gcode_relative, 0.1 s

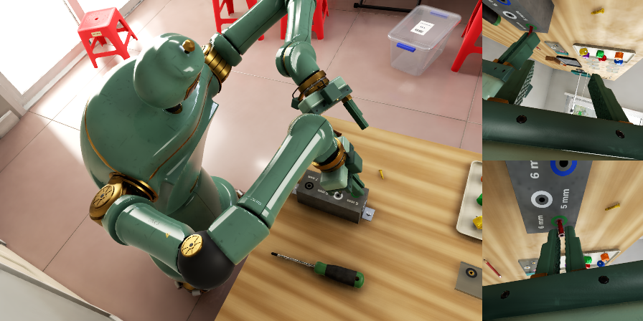R 674 -14 82, 46 10 -88, -17 99 3, 8. L 632 89 138, 71 -46 -53, 52 85 -4, 70. Camera 712 -436 781, -37 48 -79, 91 37 -19

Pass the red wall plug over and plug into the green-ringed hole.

T1 G91 G1 X0.1 Y-0.1 Z-3.0 A0.0 B0.0 C0.0 S0.0
